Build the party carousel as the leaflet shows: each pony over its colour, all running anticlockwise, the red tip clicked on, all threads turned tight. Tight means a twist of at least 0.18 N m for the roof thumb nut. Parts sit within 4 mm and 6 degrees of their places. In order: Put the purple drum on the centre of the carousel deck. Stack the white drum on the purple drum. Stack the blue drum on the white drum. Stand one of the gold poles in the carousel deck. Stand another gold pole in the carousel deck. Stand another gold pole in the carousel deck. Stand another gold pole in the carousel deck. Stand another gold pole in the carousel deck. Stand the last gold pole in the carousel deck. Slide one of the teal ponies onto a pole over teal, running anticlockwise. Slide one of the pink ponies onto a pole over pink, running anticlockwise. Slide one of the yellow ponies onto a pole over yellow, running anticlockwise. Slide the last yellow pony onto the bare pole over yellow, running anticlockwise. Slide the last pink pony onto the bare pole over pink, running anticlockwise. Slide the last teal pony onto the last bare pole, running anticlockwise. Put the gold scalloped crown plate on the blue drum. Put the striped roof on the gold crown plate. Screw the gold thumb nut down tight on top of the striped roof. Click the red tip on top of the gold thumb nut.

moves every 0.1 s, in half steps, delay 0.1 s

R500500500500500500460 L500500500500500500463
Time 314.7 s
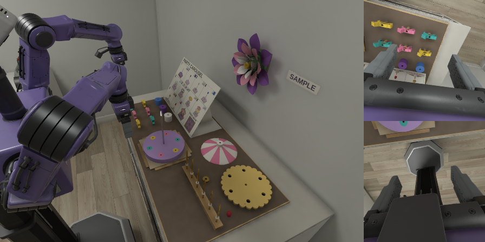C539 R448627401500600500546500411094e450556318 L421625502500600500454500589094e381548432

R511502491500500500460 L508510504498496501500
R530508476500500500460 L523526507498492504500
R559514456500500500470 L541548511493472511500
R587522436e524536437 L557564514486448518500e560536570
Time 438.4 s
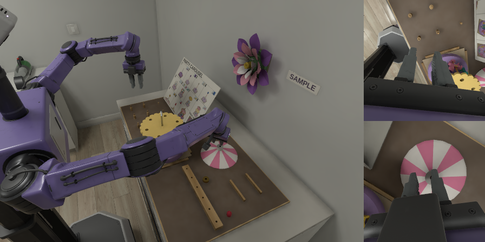C539 R544667423517590540590502457026e476601342 L446628480500600500599500490030e367591503

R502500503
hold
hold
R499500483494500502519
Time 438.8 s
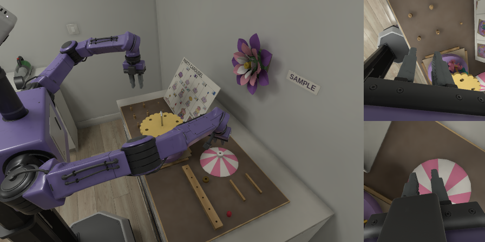C539 R545667424519590539590500456026e476602344 L446628480500600500599500490030e367591503

R497502464485500507500
R494500441471500512500
R491498431465500517500
R492498435467500516500
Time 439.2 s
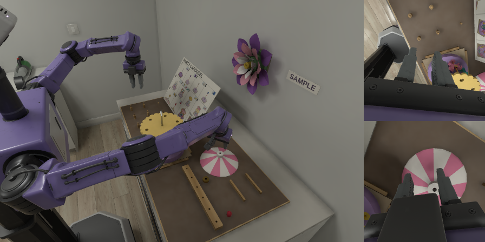C539 R545668417515595529590500456045e476601344 L446628480500600500599500490030e367591503

R494500451476500511500
R498500471
R499500486494500502500
hold
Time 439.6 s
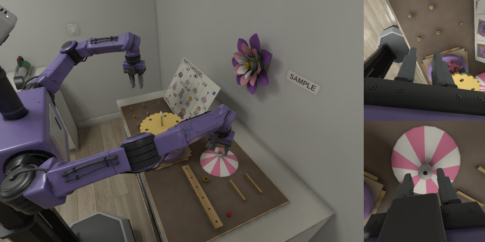C539 R544667409508598516590499456045e475601347 L446628480500600500599500490030e367591503

hold
hold
R502514503
R504530505
R503540508500500503500
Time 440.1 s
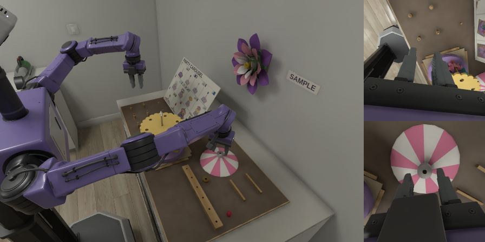C539 R544668408508598515590499456045e475602347 L446628480500600500599500490030e367591503

R502538506
R501524504500500500500
hold
hold
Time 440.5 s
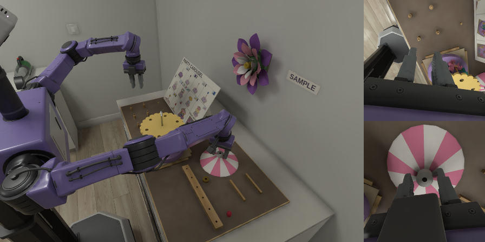C539 R544675409507599515590500456045e475607350 L446628480500600500599500490030e367591503

hold
hold
R500500500500500500460
R500500500500500500460
R500500500500500500460
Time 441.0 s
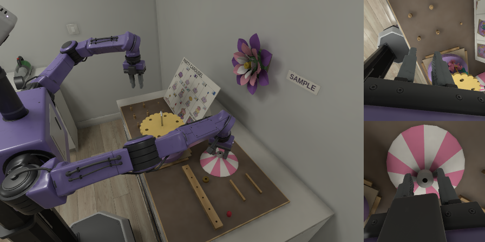C539 R544675409508599515590500456045e475606350 L446628480500600500599500490030e367591503

hold
R500500500500500500461
hold
R500496500
R498476501
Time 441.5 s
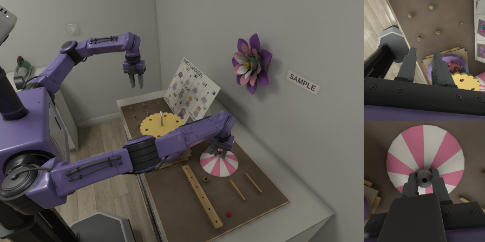C539 R544675409508599515590500456029e475607350 L446628480500600500599500490030e367591503

R496450501
R481416502e502450473
R465390504
R449372507500502500500
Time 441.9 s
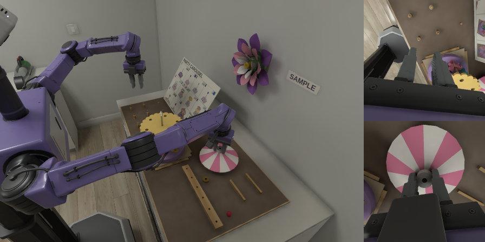C539 R543665410508599515590500456029e475602348 L446628480500600500599500490030e367591503

R436366510
R423368512
R416374513500504503500
R403384516e467424468
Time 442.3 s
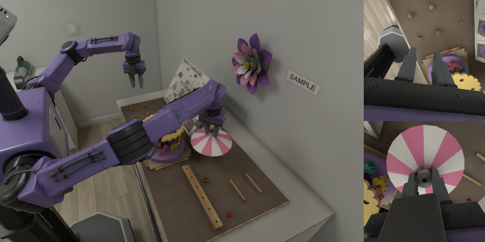C539 R531641412509598515589499455029e472586341 L446628480500600500599500490030e367591503

R394394517500504503500e464430470
R394402517e462436474
R403412516e462444484
R424428514e468458492
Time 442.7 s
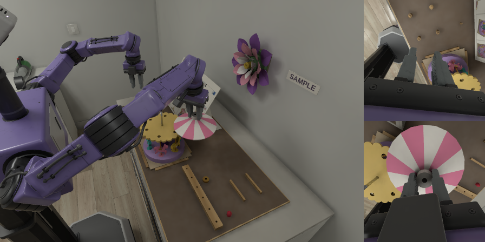C539 R513622415509598515588500453029e465572335 L446628480500600500599500490030e367591503

R449446510e476472499
R474470505500502500500
hold
R497496500500500500500
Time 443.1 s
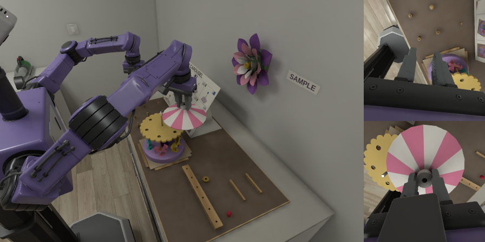C539 R504613416509598515588500453029e461566334 L446628480500600500599500490030e367591503

hold
hold
R482500509
R464500519
